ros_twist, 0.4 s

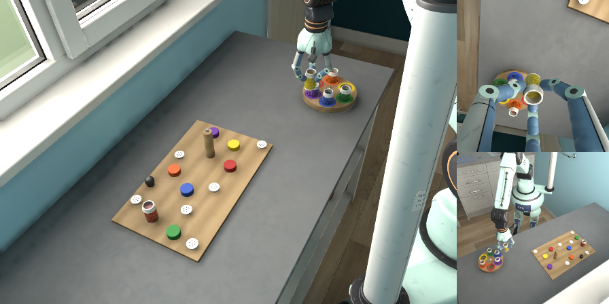R 561 18 153, 1 0 -100, 86 52 0, 27, tips 0 -21 146, 19 11 146, -20 11 146. Base. Camera -308 482 854, 68 -16 -72, -29 -96 -6

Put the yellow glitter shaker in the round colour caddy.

twist: {linear: {x: 0.070, y: -0.221, z: -0.028}, angular: {x: 0.01, y: 0.00, z: -0.13}}
gripper: {position: 0.013}
thumb: {thumb_x: 0.000, thumb_y: 0.000, thumb_z: 0.000}
index: {index_x: 0.000, index_y: 0.000, index_z: 0.000}
middle: {middle_x: 0.000, middle_y: 0.000, middle_z: 0.000}
cmd_vel: {linear: {x: 0.000, y: 0.000}, angular: {z: 0.000}}
